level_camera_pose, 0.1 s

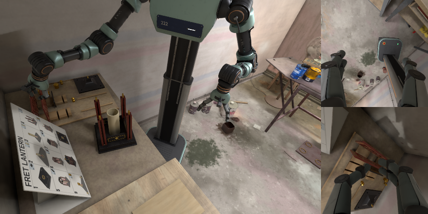R -543 616 697, -45 88 16, -82 -48 30, 18, tips 0 -18 145, 12 16 147, -12 17 147. L 338 613 664, 1 100 0, -93 1 36, 126, tips 0 75 145, 12 -74 147, -12 -74 147. Base. Camera 1669, 7 67 74, 99 -11 0
R364654424455588516418452530018t500500500i500500500m500500500 L585653416501600500407501536126t500500500i500500500m500500500 B500500500

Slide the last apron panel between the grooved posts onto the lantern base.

R365654424455588517418452530018 L585653416500600500407500536126 B500497499
